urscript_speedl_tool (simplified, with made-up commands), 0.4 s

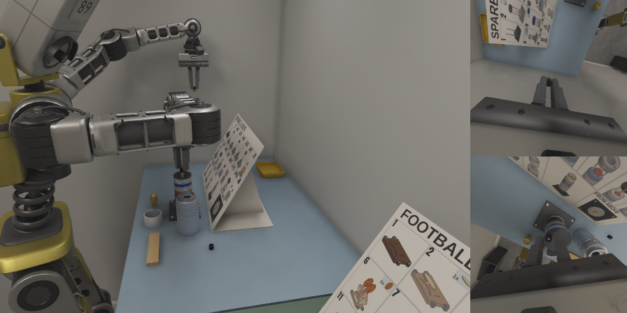R -171 382 919, 0 100 0, 83 0 -56, 23. L -157 164 1207, 0 100 0, -98 0 -18, 10. Base. Camera 1397, 0 35 93, 100 -1 0

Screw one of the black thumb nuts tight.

right: speedl(in_tool([-0.001, -0.001, 0.000, 0.00, -0.01, -2.22]), a=5)
right: rq_move(203)
left: speedl(in_tool([0.000, 0.000, 0.000, 0.00, 0.00, 0.00]), a=5)
left: rq_move(255)
set_base([0.000, 0.000, 0.000])
